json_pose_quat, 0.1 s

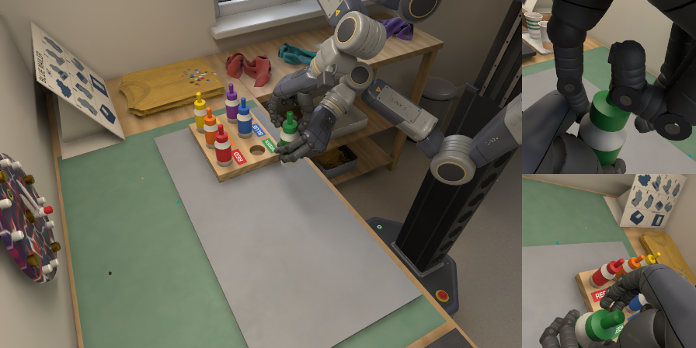R 470 -110 255, 0 1 -100, 64 -77 -1, 38, tips 16 21 125, 23 74 126, 6 74 125, -10 40 66, -21 39 60. L 486 -119 177, 65 -38 -65, -52 -86 -2, 15, tips 16 -31 123, 24 -57 124, 7 -64 124, -10 -44 56, -22 -41 51. Base. Camera 804 423 731, -31 -63 -71, -89 45 -1
{"right": {"position": [0.470, -0.110, 0.255], "rotation": [0.005, -0.940, -0.342, 0.001], "gripper": 0.038, "thumb": [0.016, 0.021, 0.125], "index": [0.023, 0.074, 0.126], "middle": [0.006, 0.074, 0.125], "ring": [-0.010, 0.040, 0.066], "little": [-0.021, 0.039, 0.060]}, "left": {"position": [0.486, -0.119, 0.177], "rotation": [0.104, 0.875, -0.247, 0.403], "gripper": 0.015, "thumb": [0.016, -0.031, 0.123], "index": [0.024, -0.057, 0.124], "middle": [0.007, -0.064, 0.124], "ring": [-0.010, -0.044, 0.056], "little": [-0.022, -0.041, 0.051]}, "base": [0.000, 0.000, 0.000]}

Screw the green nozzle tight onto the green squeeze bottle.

{"right": {"position": [0.470, -0.110, 0.254], "rotation": [0.004, -0.940, -0.341, 0.001], "gripper": 0.037, "thumb": [0.015, 0.023, 0.125], "index": [0.023, 0.071, 0.126], "middle": [0.006, 0.072, 0.125], "little": [-0.021, 0.039, 0.059]}, "left": {"position": [0.486, -0.120, 0.178], "rotation": [0.102, 0.875, -0.247, 0.403], "gripper": 0.000, "thumb": [0.014, -0.045, 0.118], "index": [0.023, -0.053, 0.123], "middle": [0.006, -0.053, 0.119], "ring": [-0.011, -0.043, 0.056], "little": [-0.021, -0.041, 0.051]}}
